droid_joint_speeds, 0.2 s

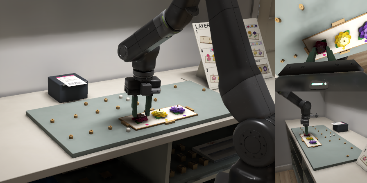R joints 28 37 90 0 53 28, 449 -279 51, 0 0 -100, -83 -56 0, 34. Torso joints 377. Base. Camera 119 992 597, 25 -91 -34, -96 -28 5

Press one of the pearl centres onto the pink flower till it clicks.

[0.00, -0.07, -0.04, 0.00, 0.12, 0.00, 0.63, 0.000, 0.000, 0.000, 0.00]
